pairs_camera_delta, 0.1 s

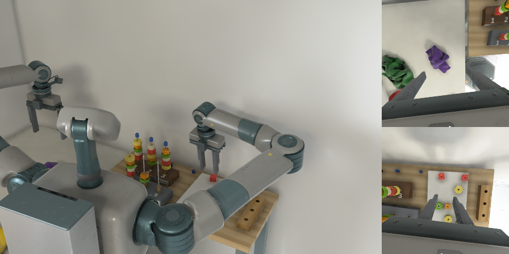R 72 158 1676, 9 79 61, 84 27 -47, 48. L -563 21 1720, -1 87 49, 92 20 -35, 128. Base. Camera 1090, 1 -87 -49

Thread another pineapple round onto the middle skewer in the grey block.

R: position x=+53 y=+28 z=+12 rotation rx=+0.0 ry=+0.2 rz=-0.2 | L: position x=+0 y=+0 z=+0 rotation rx=+0.0 ry=-0.1 rz=+0.1 | base forward=+0 left=+0 turn_left=+0.0
